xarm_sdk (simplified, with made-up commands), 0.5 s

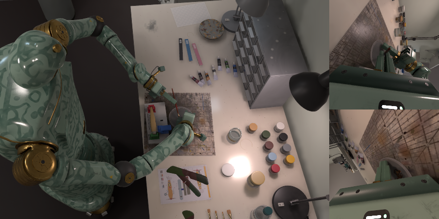R 611 79 18, 27 69 -67, -25 -63 -74, 0. L 538 141 62, 76 -49 -43, 10 -56 82, 4. Base. Camera 422 -522 1354, 5 43 -90, 100 -6 3
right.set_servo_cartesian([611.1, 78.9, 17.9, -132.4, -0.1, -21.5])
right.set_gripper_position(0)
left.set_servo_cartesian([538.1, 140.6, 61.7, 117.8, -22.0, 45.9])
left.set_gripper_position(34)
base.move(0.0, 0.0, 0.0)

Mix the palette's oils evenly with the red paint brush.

right.set_servo_cartesian([610.3, 78.8, 12.4, -133.0, 0.0, -21.4])
left.set_servo_cartesian([538.7, 145.8, 60.4, 118.1, -22.0, 45.7])
left.set_gripper_position(0)
